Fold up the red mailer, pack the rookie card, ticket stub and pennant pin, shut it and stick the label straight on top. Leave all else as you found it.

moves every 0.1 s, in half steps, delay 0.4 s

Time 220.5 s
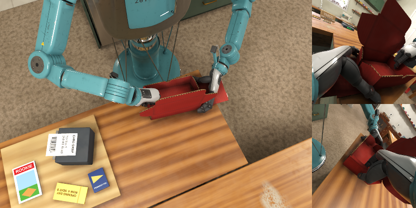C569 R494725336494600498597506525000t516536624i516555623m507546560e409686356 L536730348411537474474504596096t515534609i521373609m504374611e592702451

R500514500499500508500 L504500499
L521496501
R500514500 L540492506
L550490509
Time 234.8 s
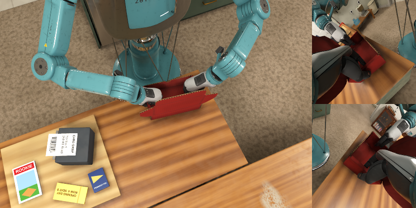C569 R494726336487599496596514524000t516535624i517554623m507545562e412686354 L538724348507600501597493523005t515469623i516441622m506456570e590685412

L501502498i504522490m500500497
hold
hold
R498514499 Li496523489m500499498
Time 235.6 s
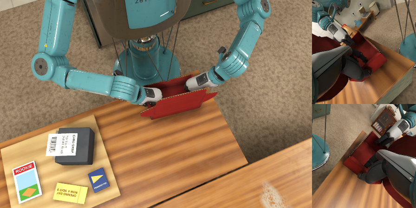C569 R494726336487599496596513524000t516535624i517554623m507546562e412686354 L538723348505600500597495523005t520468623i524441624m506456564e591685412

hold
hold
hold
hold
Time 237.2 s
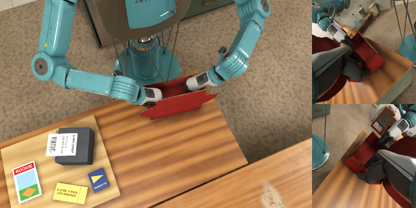C569 R494726336487599496596513524000t516535624i517554623m507545562e412686354 L538723348499600500597501522004t515467623i516441624m507455563e591686415

L498500499497500520500t505474488i503519491
L496500499t505474489
Li503521490
hold
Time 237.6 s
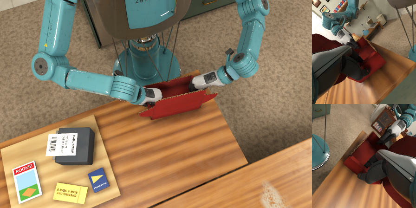C569 R494726336487599496596513524000t516535624i517554623m507545562e412686354 L539723348479598495595521522000t516463622i517445623m507455563e592690420

hold
hold
hold
L492502497502500490500t504480492i502517492
L492502497504500478500t504483494i501514494
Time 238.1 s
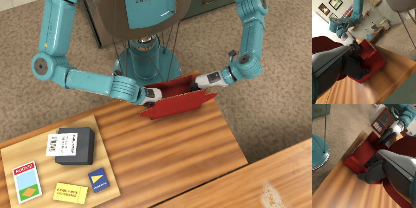C569 R494726336487599496596514524000t516535624i517554623m507545562e412686354 L540723348474596494594527522000t517463622i518444624m507455563e592691421

L490502498506500472500t503486495i500511495e502476475
L492502499508500473500t503487495i500509496
L494502498506500472500t503488496i500506498
L494504498506500472500t504489496i501505498
L496510499504500482500t503490497
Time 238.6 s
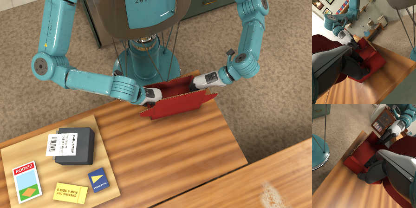C569 R494726336487599496596513524000t516535624i517554623m507545562e412686354 L539723348486599496596514522000t517464623i517445623m507455563e593688418

L499514497
L498518499t503490497i500504499
L500524500
L500526500
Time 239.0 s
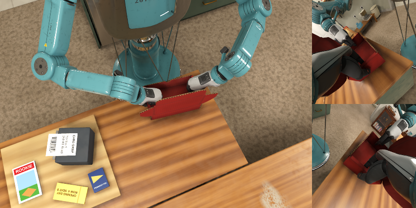C569 R494726336487599496596513524000t516535624i517554623m507545562e412686354 L539724348503600500597497523000t517464623i517444623m507455563e592684413

L500526500t501491497
L500526500t498491497i501505498m500500501
hold
hold
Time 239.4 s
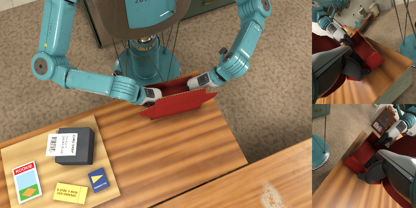C569 R494726336487599496596513524000t516535624i517554623m507545562e412686354 L539725348503600500597497523000t518464623i516444623m507455562e591685413

hold
hold
R499506502 L502512501
R499498502 L502502501
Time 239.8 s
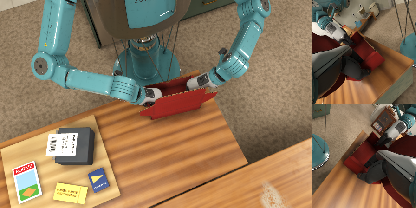C569 R494726336487599496596513524000t516535624i517554623m507545562e413686354 L539725348503600499597497523000t518465623i517446623m507454560e591685413

R499492502 L502492501
R503486503500498500500 L502482505t499491498
R520484516500492500500 L515480529500492500500i501506498
R540488529500484500500 L532488554500484500500t500491497i501507498
R552490538500480500500 L541494568500480500500t500490497
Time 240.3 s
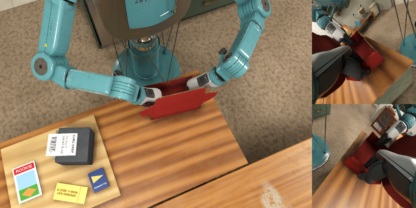C569 R494725336487599497596514524000t516536623i516555623m507545562e412686354 L539725348504600500597496522000t517465623i517445623m507455561e591685413

R548492537500482500500 L538492565500480500500
R530496523500488500500 L523494542502488501500i501508498
hold
Lt500489497
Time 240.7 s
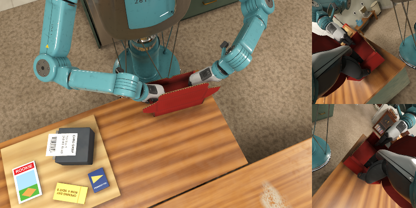C569 R499722340487599496594514532000t516536623i516555624m507545563e418686352 L543722355504600500595496530000t517464623i517444623m507455562e599685423

Li502509497
R500500500t501514495i501492497
hold
hold
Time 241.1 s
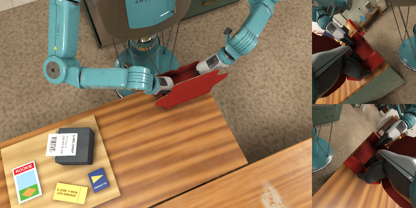C569 R504721345487599495591514538000t516536623i516555624m507545563e422686352 L547721363503600501593496537000t517465624i516445624m507455562e603685429

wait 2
B502497500
B506487500
R499500497 B512474499
B518462499
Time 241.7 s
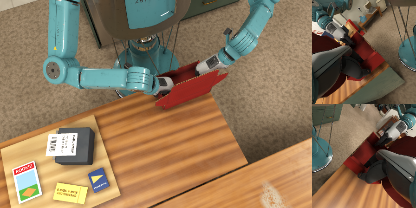C569 R504721344487599495591514538000t516536623i516555624m507545563e422686352 L547721363503600501593496537000t517464624i517445624m507455562e602685429

B522453499
B524449499
R500500500 B525448499
B523451499
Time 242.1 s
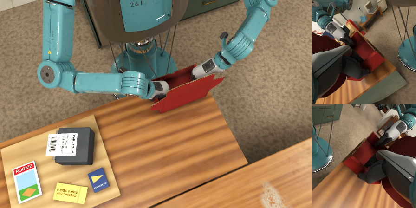C569 R494721334487599495591514538000t516536623i516556624m507545563e415686344 L538721352503600501593497536000t517464624i517445624m507455562e595685421

B520458499
B515468499
B509481499
hold
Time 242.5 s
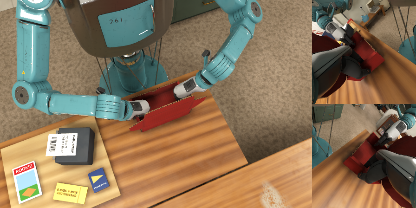C569 R479721318487599495592514538000t516536623i516555624m507545563e397686326 L522721336503600501593496536000t517464624i517445624m507455562e578685402

hold
R507508505 L505510504 B500500500
R509518505 L503520503
R506520502 L500520500
